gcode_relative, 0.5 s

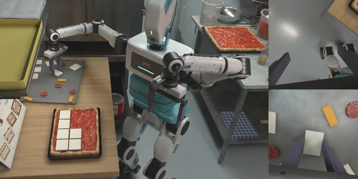R 240 -624 25, 0 0 -100, 99 11 0, 47. L 407 287 303, 0 0 -100, 0 -100 0, 128. Base. Camera 1241 739 1114, -65 -48 -59, -63 77 7

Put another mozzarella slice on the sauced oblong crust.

T1 G91 G1 X38.5 Y71.5 Z23.7 A0.2 B-1.3 C-8.3 S46.4
